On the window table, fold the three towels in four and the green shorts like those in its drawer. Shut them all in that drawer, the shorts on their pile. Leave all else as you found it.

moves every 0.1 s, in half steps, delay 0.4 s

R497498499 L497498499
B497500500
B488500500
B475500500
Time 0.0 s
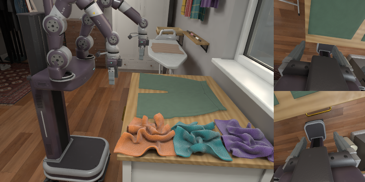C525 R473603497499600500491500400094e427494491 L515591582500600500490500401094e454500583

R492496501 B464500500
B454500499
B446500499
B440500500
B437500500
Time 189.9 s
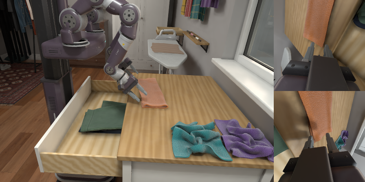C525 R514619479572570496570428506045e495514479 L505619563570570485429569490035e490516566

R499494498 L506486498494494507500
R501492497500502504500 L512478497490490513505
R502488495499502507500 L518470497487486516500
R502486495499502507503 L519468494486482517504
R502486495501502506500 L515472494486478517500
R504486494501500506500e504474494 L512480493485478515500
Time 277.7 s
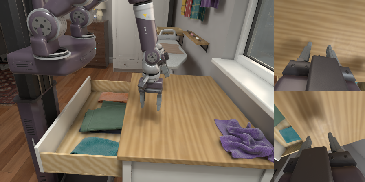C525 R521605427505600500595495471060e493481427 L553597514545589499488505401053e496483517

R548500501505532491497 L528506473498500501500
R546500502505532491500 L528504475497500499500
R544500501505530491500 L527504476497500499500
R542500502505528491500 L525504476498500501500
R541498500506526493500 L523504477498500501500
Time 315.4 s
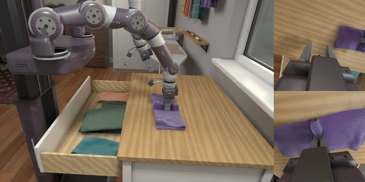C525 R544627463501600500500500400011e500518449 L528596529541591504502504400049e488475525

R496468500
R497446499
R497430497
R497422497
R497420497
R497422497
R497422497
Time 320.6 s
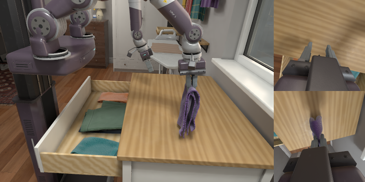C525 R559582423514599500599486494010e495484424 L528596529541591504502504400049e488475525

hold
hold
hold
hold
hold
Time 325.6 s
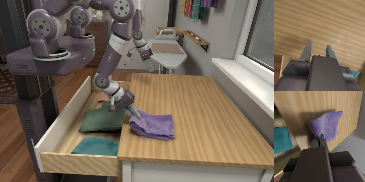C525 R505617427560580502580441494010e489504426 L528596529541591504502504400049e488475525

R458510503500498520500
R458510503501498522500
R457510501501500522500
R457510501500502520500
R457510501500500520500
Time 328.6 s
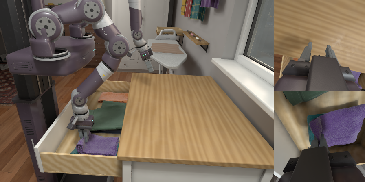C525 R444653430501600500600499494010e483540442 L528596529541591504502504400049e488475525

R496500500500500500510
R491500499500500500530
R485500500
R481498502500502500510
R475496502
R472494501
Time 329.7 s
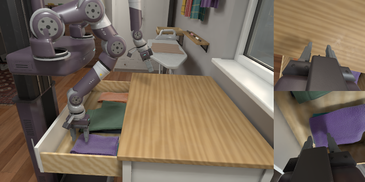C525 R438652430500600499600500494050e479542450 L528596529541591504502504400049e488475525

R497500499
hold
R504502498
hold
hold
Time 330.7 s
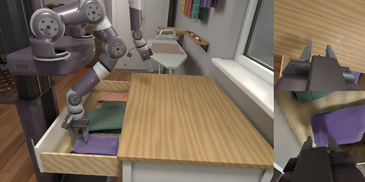C525 R438652430500600500600500495053e480543450 L528596529541591504502504400049e488475525

R547476497
R567470495
R580458494
R580448494
R575438496
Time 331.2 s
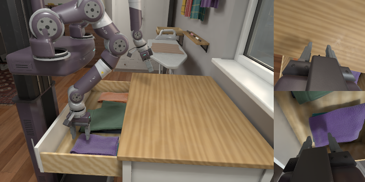C525 R441649430500600500600500494056e483539446 L528596529541591504502504400049e489475525

R568430497
R562426497
R556430498
R543442499
R530456498
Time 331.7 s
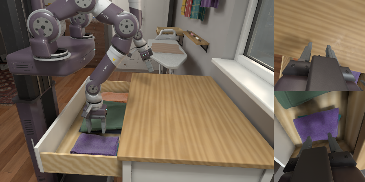C525 R461636429500600500600500494056e492517433 L528596529541591504502504400049e488475525

R515474500
hold
hold
hold
hold
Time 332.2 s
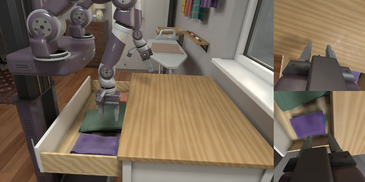C525 R475620428500600500600500494056e490494430 L528596529541591504502504400049e488475525

hold
R497500499
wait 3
R512494497501500491500 L497490499
R528488494500500485497 L495478498499500503500
R541482493501500478500 L492468497
R551478491502500473500 L494462496499500503500
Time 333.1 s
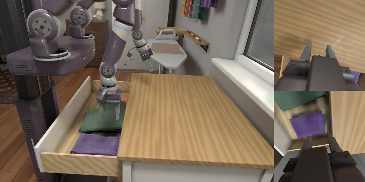C525 R475619428500600500600500494056e490493430 L528596529541591504502504400049e488475525

R556478489501500471500 L493458494500500504500
R556478489500500470500 L493458494500500504500
R556476489498500470500 L494460496500500504500
R554476490498500470497 L492460497
R546480491498500470500 L492458497499500503500
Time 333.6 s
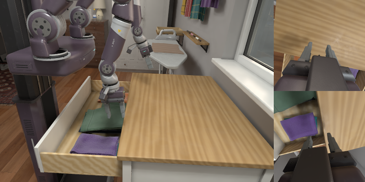C525 R484615427515599501599485494053e488490427 L527590529539592504502503400049e485470525

R538482492498500470500 L494458496500500504500
R533484495498500470500 L494458496500500504500
R528488494498500470500 L494460496500500504500
R525490493498500470500 L491460495500500504500
R524488494498500470497 L491460495500500504500
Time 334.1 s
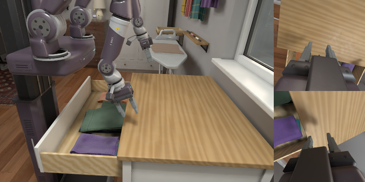C525 R499610424541591500591459494050e487489424 L526578527536593503502503400049e476461523

R522488495498500470500 L494458496500500504500
R524488496497500468500 L494458496
R524488496497500468500 L494458496499500503500
R522488495498500470500 L491460495498500505500
R522486495498500470500 L492460497
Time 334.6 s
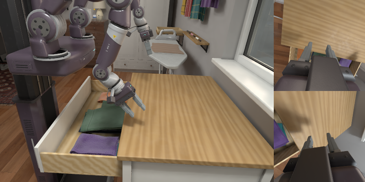C525 R508607422565576498576435495047e487496423 L524567526532595503502502400049e468454522

R522486495498500470500 L494460496500500504500
R517488495497500473500 L494464496
R515488496499500477500 L494468496499500503500
R512490497499500483500 L495476498499500503500
R507494497499500487500 L496484500
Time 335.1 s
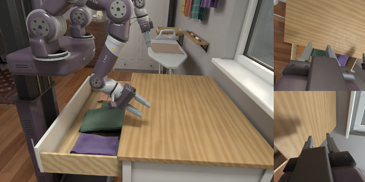C525 R515604421583555497555417497047e488507423 L523556525529596502501502400049e460449521

R502496499 L496490500
hold
hold
hold
B499501500
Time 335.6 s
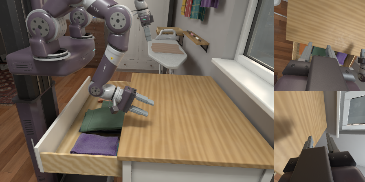C525 R519601420592538496538407498047e487514422 L522549524526596501501501400049e455447521

B494503500
B488507500
B481510500
B475514499
L495498504500500500500 B469517499
B464520500
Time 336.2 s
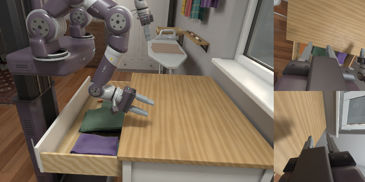C525 R519602421593538496538407498047e486515422 L521549525526597502501501400049e454447521

B459523500
B454525499
B450527499
B446530500
B443532499
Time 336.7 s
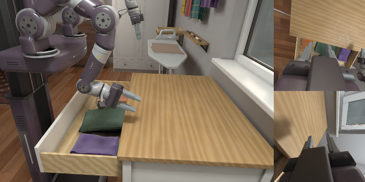C525 R504601429593537496537407498047e472515431 L507548533526597502501501400049e439447530

B441532499
B439533499
B438534499
B438534499
B438534500
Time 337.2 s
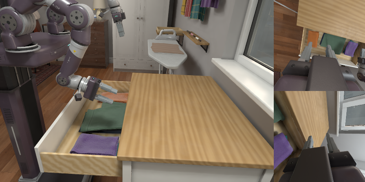C525 R476601446593537496537407498047e445515448 L479548550526597502501501400049e412447547

B439534500
B441533499
B443532499
B446530499
B449528499
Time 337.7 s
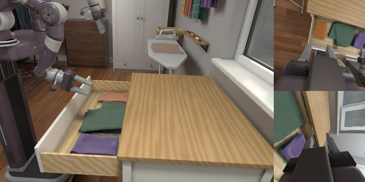C525 R443601466593537495537407498047e412515468 L447548570526597501501501400049e380447567

B453525499
B458523500
R501500497 B463521500
L501500497 B469518500
B475514499
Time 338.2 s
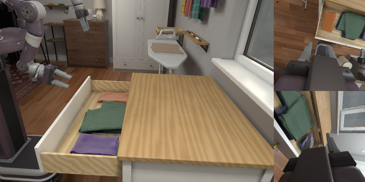C525 R413601485593537495537407498047e382515486 L417548589526597501500501400049e350447585

B480510499
B486507500
B493504500
hold
hold
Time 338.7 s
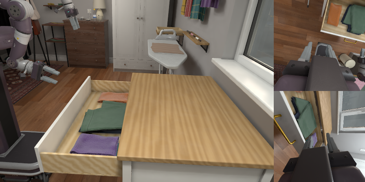C525 R394601496593537495537407498047e363515498 L398548601526596501500501400049e331447597

hold
hold
hold
hold
hold
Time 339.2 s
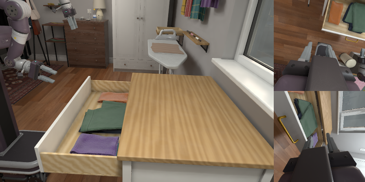C525 R391601498593537495537407498047e359515500 L395549602526597501500501400049e328447599

hold
hold
R497504499 L497504499
R496514500e500516500 L496514500e500516500
R498524501e500526500 L496524502e498530501
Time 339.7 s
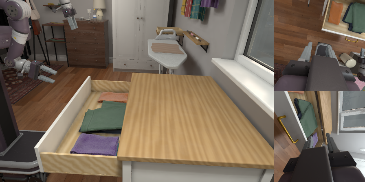C525 R391601498593537495537407498047e359515500 L395548602526597501500501400049e328447599

R498534501e500534500 L498534501e498538501
R500542500e500544500 L500542500e504542500
R498552501e500554500 L497552499e509544501
R498546501e500548500 L497546499e504542500
R497538499e500540500 L497540499e500540500
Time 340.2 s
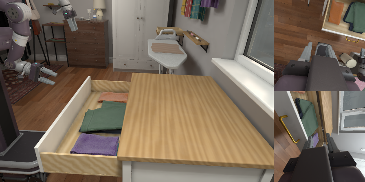C525 R391605498593538495537407498047e359518500 L395552602526597501500501400049e328450599

R497536499e502538499 L496538500e500540500
R497536499e500538500 L496536502e498540501
R498538501e500538500 L498536501e498542501
R498540501e500540500 L498538501e500542500
R500540500e500542500 L497540499e502542499
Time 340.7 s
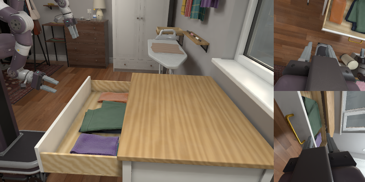C525 R391617498593537495537407498047e359531500 L395565602526597501500501400049e329462599

R497540499e500542500 L497542499e502542499
R497540499e500542500 L497542499e502542499
R498540501e500542500 L498538501e500542500
R498538501e500540500 L498536501e500542500
R498538501e500540500 L498538501e500542500
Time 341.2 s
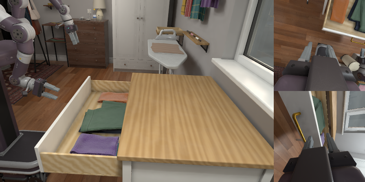C525 R391629498593537495537407498047e359542500 L395576602526597501500501400049e329473599

R500538500e500540500 L497540499e500542500
R499542498e500542500 L497542499e502542499
R497540499e500542500 L498538501e500540500
R498534501e500536500 L498534501e498540501
R498526501e500528500 L498526501e493538499
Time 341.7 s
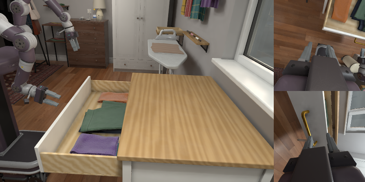C525 R391640498593537495537407498047e359554500 L395587602526597501500501400049e329484599

R498516501e500518500 L497516499e494526501
R500506500 L499506498
hold
hold
R497500499 L498500501
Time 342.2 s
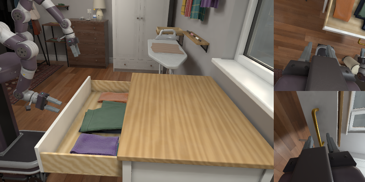C525 R391650498593538495538407498047e359564500 L395598602526597501500501400049e328495599

hold
R500500500
R513504501505502496500
R528510499508502492500
R534514498
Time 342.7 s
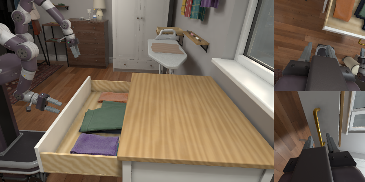C525 R391651498593537495537407498047e359565500 L395598602526597501500501400049e328497599

R535514500
R530512500502502499500
R523508499
R513504499500500500500
hold
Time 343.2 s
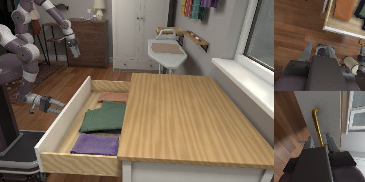C525 R396653498594534495534406495047e360567500 L395599602526597501500501400049e328497599

hold
hold
R498500501500500500478
hold
R500498500
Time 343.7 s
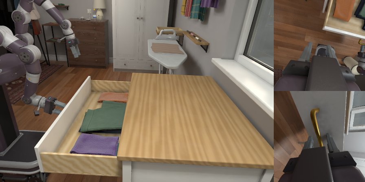C525 R402656498594534495534406494047e361569500 L395599602526597501500501400049e328497599

hold
R500498500500500500484
hold
hold
hold
R498502501500500500494
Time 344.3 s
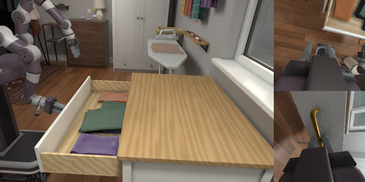C525 R402656498594534495534406494025e361569500 L395599602526597501500501400049e328497599

hold
hold
hold
R500502500
hold
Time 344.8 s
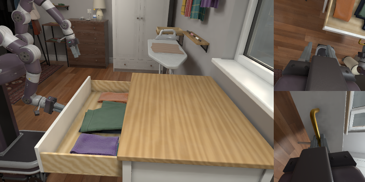C525 R402655498594534495534406496013e361569500 L395599602526597501500501400049e328497599

hold
R506502499
R515502500
R528502499
R542500497
R555500496
R562498497
R564498497
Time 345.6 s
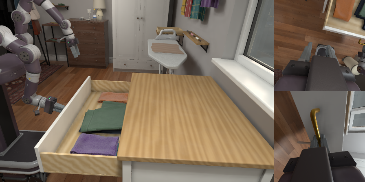C525 R403655498594534494534406496013e361568500 L394598602526596501500501400049e328497599

R566498496
R567498495
R568498497
R568498497
R567498495
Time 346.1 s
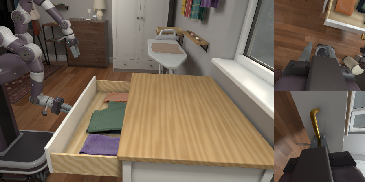C525 R415656497594534495534406496013e363567500 L394598602526596501500501400049e328497599

R567498495
R567498495
R566498496
R566496496
R563496495
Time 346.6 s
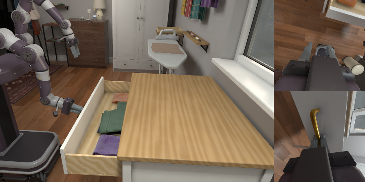C525 R430656496594534495534406496013e366568500 L394598602526596501500501400049e328497599

R559496496
R550496496
R544496496
R535496496
R529496496
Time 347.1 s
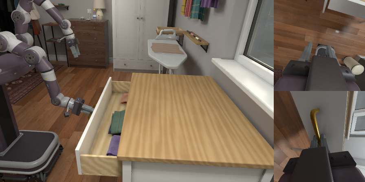C525 R446656496594535495534406496013e369571500 L394598602526596501500501400049e328497599

R521496498
hold
R512496497
hold
hold
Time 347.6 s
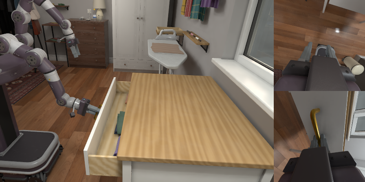C525 R453656495594535495534406496013e370573500 L394598602526596501500501400049e328497599

B501500500
B502500500
B503500500
B505500500
B506500500
B507500500
B508500500
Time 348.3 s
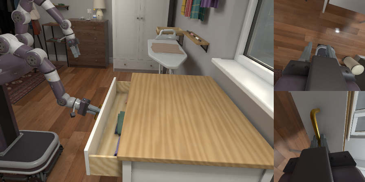C525 R453656495594535495534406496013e370573500 L395598602526596501500501400049e328497599

B509500500
B509500500
B510500500
B510500500
B510500500
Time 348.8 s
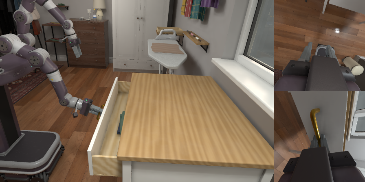C525 R457656495594535495534406496013e374573499 L399598602526596501500501400049e332497599

B510500500
B510500500
B510500500
B509500500
B508500500
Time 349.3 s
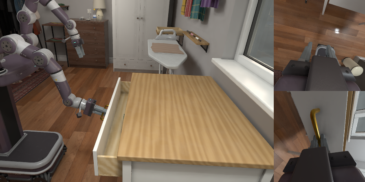C525 R462656495594535495534406496013e379573499 L404598602526596501500501400049e337497599

B507500500
B506500500
B505500500
B504500500
hold
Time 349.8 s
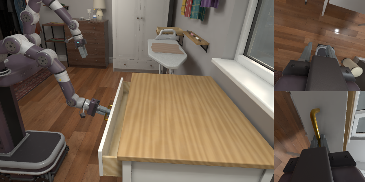C525 R468656495594535495534406496013e384573499 L409598601526597501500501400049e342497598

hold
B502500500
B505500500
B507500500
B508500500
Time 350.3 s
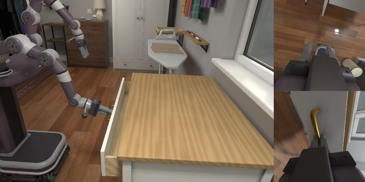C525 R470656494594535495534406496013e387573499 L411599601526597501500501400049e345497598

B508500499
B507500499
B505500500
hold
hold
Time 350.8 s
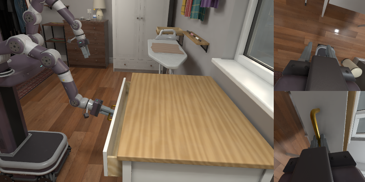C525 R473656494594535495534406496013e389573499 L414598601526596501500501400049e347497598

hold
R510498498500500500500
R523498497
R538498497
R546498496
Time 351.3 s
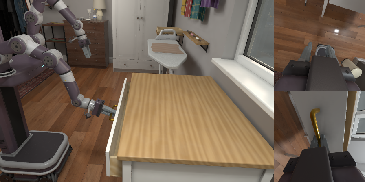C525 R475656494594535495534406496013e391573498 L416598601526597501500501400049e349497598

R546498496
R546498496
R546498496
R542498497
R538498497
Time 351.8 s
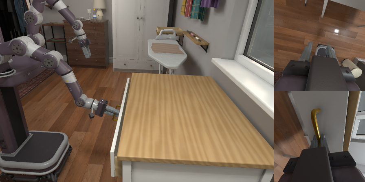C525 R481656494594535495535406498012e392576498 L416598601526596501500501400049e349497598

R533498497
R527498497
R523498497
R521498498
R521498498
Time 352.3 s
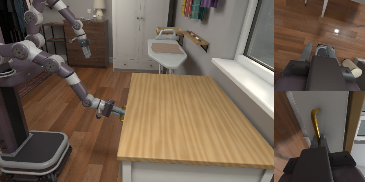C525 R490656493594535495535406498012e393581498 L416598601526596501500501400049e349497598

R500500500500500500500
hold
hold
hold
hold
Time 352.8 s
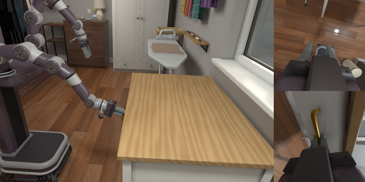C525 R493656493594535495535406498012e394583498 L416599601526597501500501400049e349497598

R500500500502500499513
hold
hold
hold
R497496499500500500515
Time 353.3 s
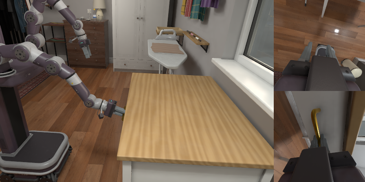C525 R493656493594535496535406499012e394583498 L416599601526597501500501400049e349497598

hold
R498498501500500500506
R496498502
R494496501
R485492500
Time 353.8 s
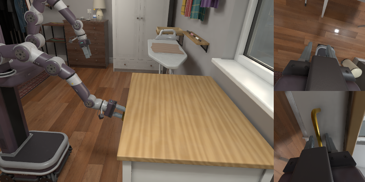C525 R493656493594535496535406498040e394583498 L416599601526597501500501400049e349497598

R472488501
R457482501
R444478502500500500509
R434474502
R423470503500500500521
